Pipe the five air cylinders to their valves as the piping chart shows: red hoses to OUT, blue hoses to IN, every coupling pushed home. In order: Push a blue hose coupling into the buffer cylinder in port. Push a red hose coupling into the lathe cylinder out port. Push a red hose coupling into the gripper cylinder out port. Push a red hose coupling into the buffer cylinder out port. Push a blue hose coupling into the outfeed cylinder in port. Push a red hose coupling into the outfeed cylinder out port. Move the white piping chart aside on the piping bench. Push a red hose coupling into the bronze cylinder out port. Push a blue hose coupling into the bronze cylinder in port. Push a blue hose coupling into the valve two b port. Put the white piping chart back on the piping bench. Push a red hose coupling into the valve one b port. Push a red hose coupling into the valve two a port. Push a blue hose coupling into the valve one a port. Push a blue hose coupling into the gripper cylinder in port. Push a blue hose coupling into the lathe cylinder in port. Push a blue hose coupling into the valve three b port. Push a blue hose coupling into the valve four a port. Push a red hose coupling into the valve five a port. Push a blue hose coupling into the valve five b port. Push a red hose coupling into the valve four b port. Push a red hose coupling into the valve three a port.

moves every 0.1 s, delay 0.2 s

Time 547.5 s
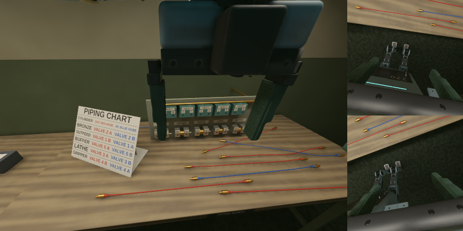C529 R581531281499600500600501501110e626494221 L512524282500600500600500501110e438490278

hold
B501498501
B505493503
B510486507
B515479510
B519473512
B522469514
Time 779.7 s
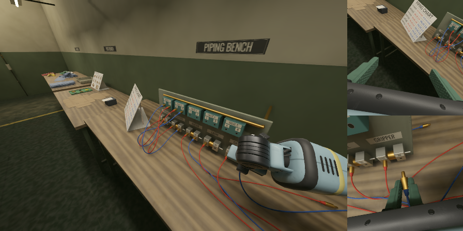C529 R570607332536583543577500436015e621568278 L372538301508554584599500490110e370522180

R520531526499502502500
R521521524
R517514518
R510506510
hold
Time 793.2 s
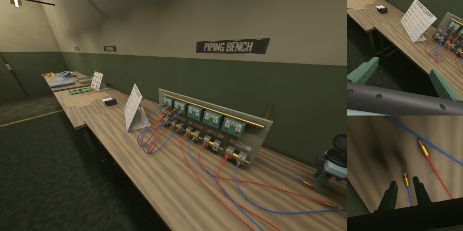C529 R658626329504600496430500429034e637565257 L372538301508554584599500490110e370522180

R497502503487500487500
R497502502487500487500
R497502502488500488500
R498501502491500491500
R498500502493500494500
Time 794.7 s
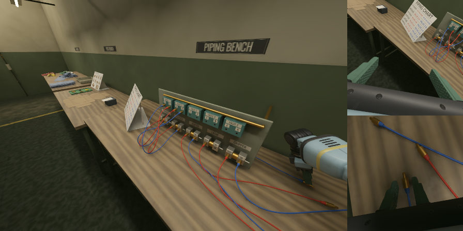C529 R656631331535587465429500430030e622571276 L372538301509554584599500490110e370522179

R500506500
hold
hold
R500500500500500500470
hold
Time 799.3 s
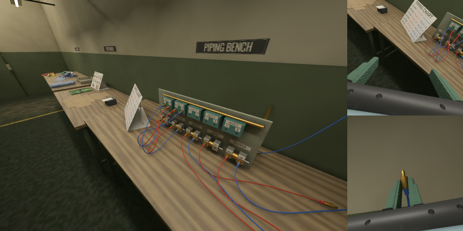C529 R671478336559472576579500439015e645542235 L372538301509554584599500490110e370522180

R498470498504500497500
R499477499503500498500
R499483499502500498500
R499491500
R500497500501500500500
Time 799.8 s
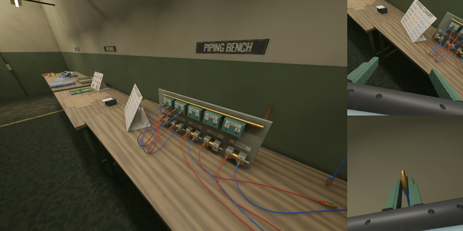C529 R670462335557464573579500438015e644537241 L372538301509554584599500490110e370522180

hold
hold
hold
R495510499498499501500
R488521498496498503500
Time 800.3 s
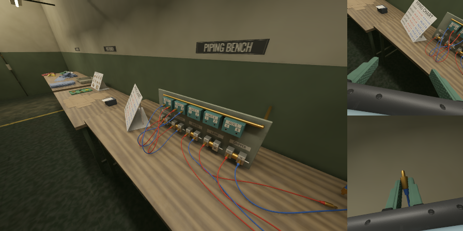C529 R670461335557463573579500438015e643537241 L372538301509554584599500490110e370522180

R478532497494496505500
R467539497492495506500
R461541499490494506500
R457539501490495506500
R455536503491495506500
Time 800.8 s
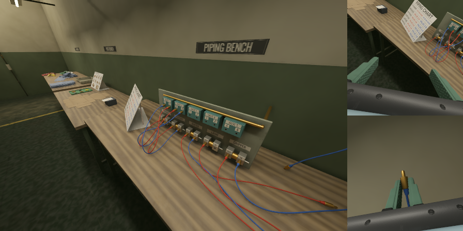C529 R659476333555475580582500443015e646542234 L372538301509554584599500490110e370522180

R454534504491495506500
R453534504491496506500
R453533504491496505500e498495510 Le500501500
R454533504491496505500e497493512
R453533504491496505500
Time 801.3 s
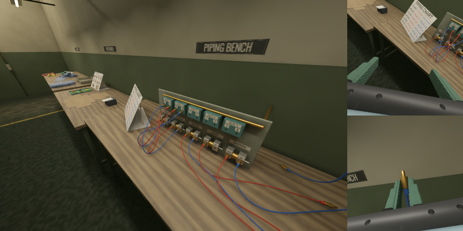C529 R634496335549495587587500451015e645542236 L372538301509554584599500490110e370522180

R454535505491496505500
R455536506491497504500
R456537506490498504500
R457539507490499505500e489493530
R459539507490499505500e486494531
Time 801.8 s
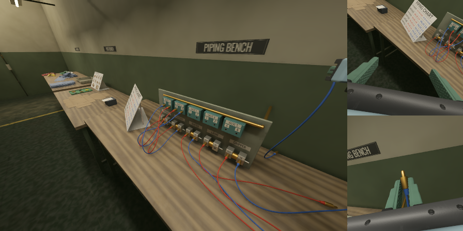C529 R608515337543513589590500457015e641539248 L372538301508554584599500490110e370522180

R460539507490500505500e483496534
R461541508490501505500e481497535
R462542509491501505500
R464544510490502505500
R464544510490502505500
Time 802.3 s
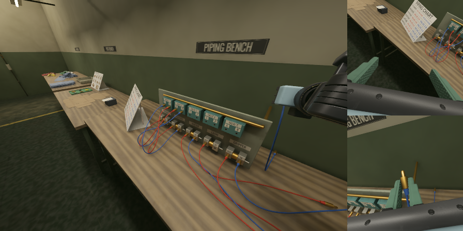C529 R586537341541533585590500457015e632537266 L372538301508554584599500490110e370522180

R464544509490502505500e472508533
R466544508490503505500e472509530
R467545508489503506500e471513528
R468547508489504506500e471517526
R469548508489505506500e471513523
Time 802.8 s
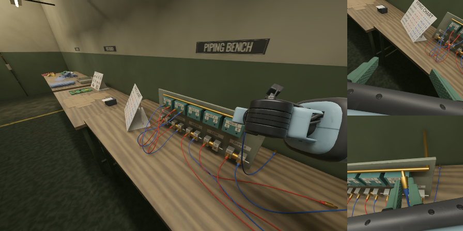C529 R567561346541552575588500452015e617542284 L372538301508554584599500490110e370522180

R470548507489505507500e472509519
R472549506489506508500e474514516
R474551505488507508500e473522515
R476552505488507509500e475526512
R478551507489507509500e477526509
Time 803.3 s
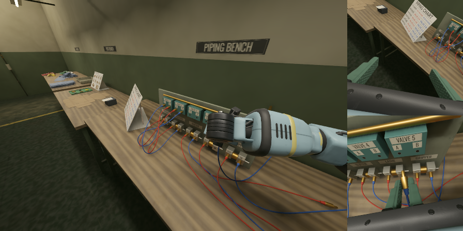C529 R551588350540572557582500443015e601551295 L372538301508554584599500490110e370522180

R486551512490507509500e482525505
R496549518492506507500e487524502
R510540523495503505500e495518499
R520530526e501516497
R522520524e503512496
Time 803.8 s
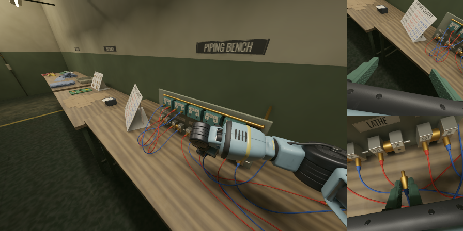C529 R544615357534586537574499433015e592564297 L372538301508554583599500490110e370522180

R517514518
R510505510
hold
hold
hold
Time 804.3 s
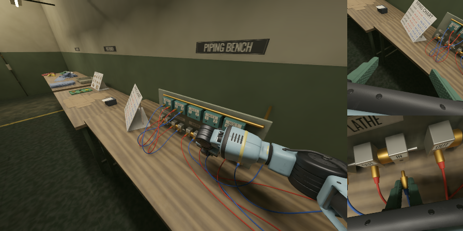C529 R552624366533587537574500433015e593568296 L372538301509554584599500490110e370522180

hold
hold
R501500501
R502499502
R504498503
R504497504
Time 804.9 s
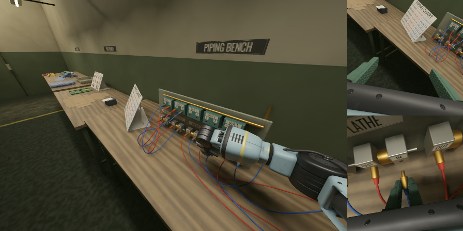C529 R552624366533587537574500433015e593568296 L372538301509554584599500490110e370522180

R504497504
R503497503
R504499503
R504500504
R504500504
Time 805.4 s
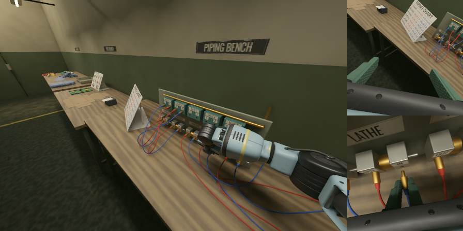C529 R554622368533587537574500433015e593567296 L372538301509554584599500490110e370522180

R504500504
R504500504
R504500504
R504500505
R505500506
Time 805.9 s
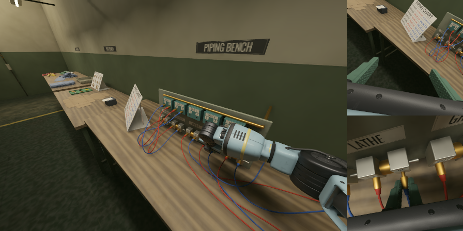C529 R556622370533587537574500433015e593567296 L372538301509554584599500490110e370522180

R506500507
R506500507
R507500508
R508500509
R509500510
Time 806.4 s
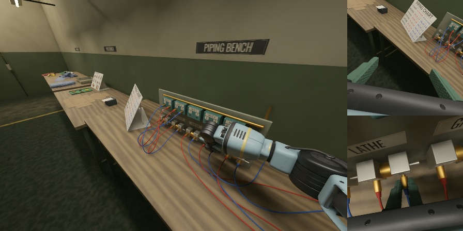C529 R557622372533588536574499433015e593567297 L372538301509554584599500490110e370522180

R510500511
R506500507
R505500506
R505500506502501499500
hold
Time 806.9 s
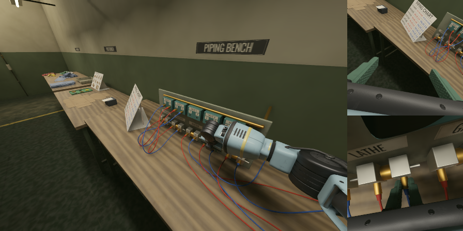C529 R558622373533588536575499433015e593567297 L372538301509554584599500490110e370522180

hold
R503500504
R501500501502500499519
R500500501
hold
R499500499500500500500
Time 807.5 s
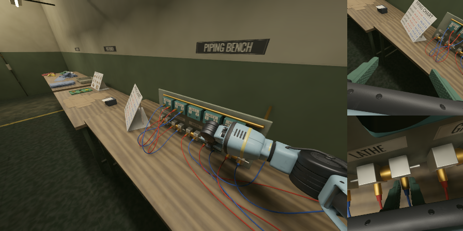C529 R558622372533587537574500433033e593567296 L372538301509554584599500490110e370522180

hold
hold
R500498500
R496490496
R493480490
R492472480501500499500e512486498
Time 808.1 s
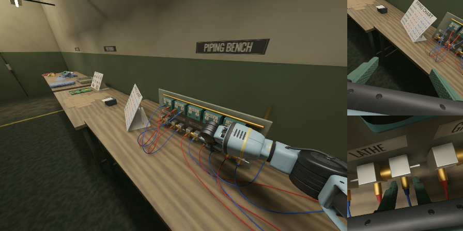C529 R558622372533587537574500433034e593566296 L372538301509554584599500490110e370522180

R494470469501499499500e518485495
R500476459502499498500e525490490
R507483454503499498500e529494486
R513489451503498497500e531497483
R516491452503498497500e531497481
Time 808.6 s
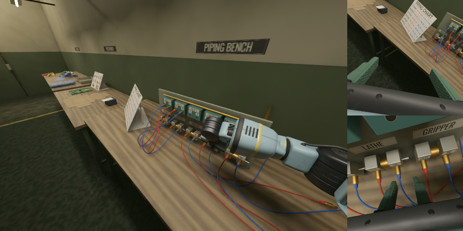C529 R556608356535585540575500434034e604561292 L372538301509554584599500490110e370522180

R521495454502498497500
R527497457502498498500
R533500460502497498500
R537503462502497497500
R539505465502498498500
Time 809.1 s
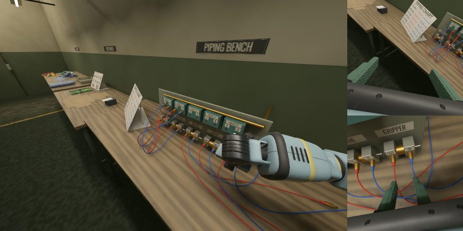C529 R567604331536581547578501438034e623560278 L372538301509554584599500490110e370522179

R540505469502498498500e536493452
R543506474502497498500
R546506481502498498500
R549508492501498498500
R549508504501498498500
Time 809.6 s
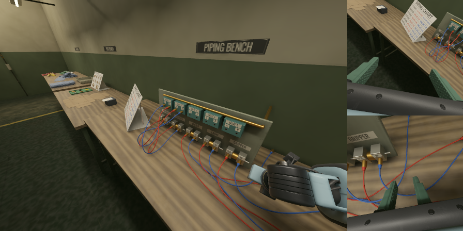C529 R589607315536577552582501442034e641557251 L372538301509554584599500490110e370522180

R547508517501499499500
R543507527502500499500
R538507533
R534506537
R532505540500501500500
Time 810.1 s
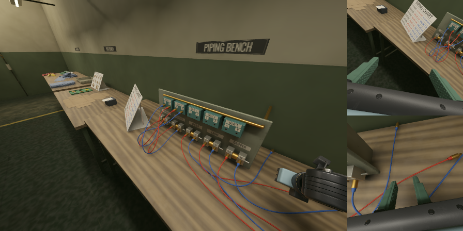C529 R614612322537575555583500444034e645555237 L372538301509554584599500490110e370522180

R531506541501501500500
R531507542501501500500e494502522
R530507542501502500500
R528507543501503500500
R527510543500504500500
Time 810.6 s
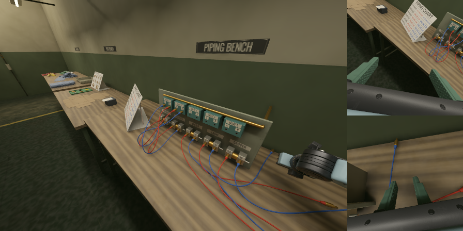C529 R632615344538575555582500442034e642556247 L372538301509554583599500490110e370522180

R525512544500505500500
R522513543501506500500
R519514541501507500500
R516514538500508500500e468509542
R512512531500507500500
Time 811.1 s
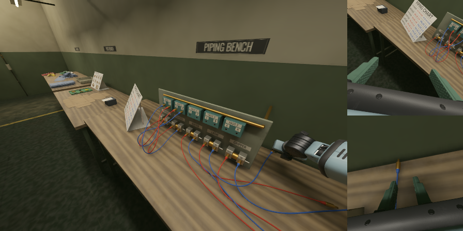C529 R647621367543574551576501435034e632562266 L372538301508554584599500490110e370522179

R508507523500505500500
R503505512
R500501504501501500500
hold
R499500500
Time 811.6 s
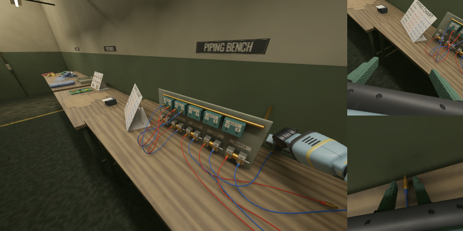C529 R653625379547574547570500429034e621565279 L372538301509554583599500490110e370522179

hold
hold
R499500501
R498500501
hold
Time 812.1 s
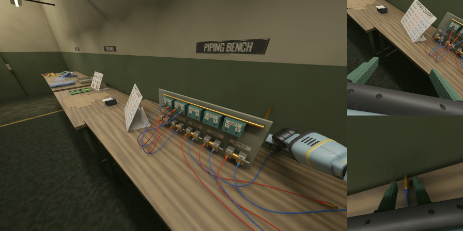C529 R652625379548574547570501428034e621565279 L372538301509554584599500490110e370522180

hold
hold
R501509501499500500496
R502518502498500500500
R501521502
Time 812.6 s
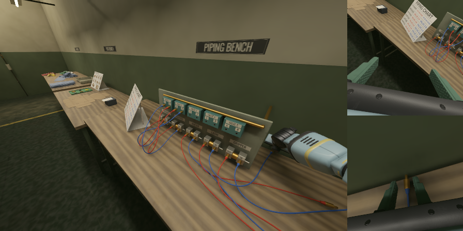C529 R652627380548574547570501428030e620566280 L372538301509554584599500490110e370522180

R500517501
R500511500
R500506499500500501500
hold
R501500500
